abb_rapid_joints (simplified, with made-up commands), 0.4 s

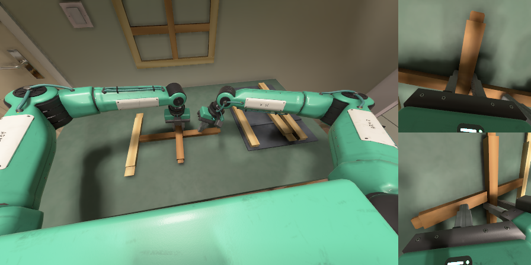R joints 77 43 -90 110 -89 58 63, 529 -78 833, 0 49 -87, -1 87 49, 0. L joints 87 19 -101 95 85 -82 76, 560 28 817, 1 6 -100, -2 -100 -6, 31. Torso joints 561. Base. Head -9 53. Camera 125 -12 1344, 60 -9 -80, -15 -99 0
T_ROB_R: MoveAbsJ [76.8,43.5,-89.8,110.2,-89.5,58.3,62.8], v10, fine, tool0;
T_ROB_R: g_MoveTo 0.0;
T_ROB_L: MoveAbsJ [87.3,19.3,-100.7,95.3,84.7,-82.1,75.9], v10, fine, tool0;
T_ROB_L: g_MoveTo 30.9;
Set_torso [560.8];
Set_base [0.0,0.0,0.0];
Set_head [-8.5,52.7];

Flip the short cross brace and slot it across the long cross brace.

T_ROB_R: MoveAbsJ [76.4,43.2,-90.3,109.7,-90.0,58.2,62.6], v20, fine, tool0;
T_ROB_L: MoveAbsJ [87.0,17.9,-101.2,94.3,84.2,-82.6,76.6], v20, fine, tool0;
T_ROB_L: g_MoveTo 20.9;
Set_torso [559.7];
